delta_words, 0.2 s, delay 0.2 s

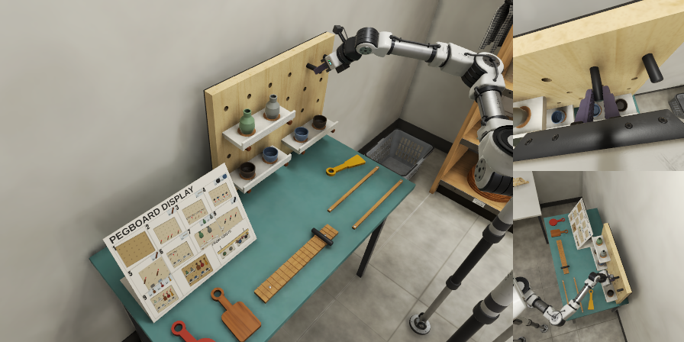R 234 655 1202, -50 71 50, 71 0 70, 17. Base. Camera 1801, 1 70 72, 100 -1 0

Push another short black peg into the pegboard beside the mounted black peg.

R left 8 away 8 tipaway 0 close 17 B500500500
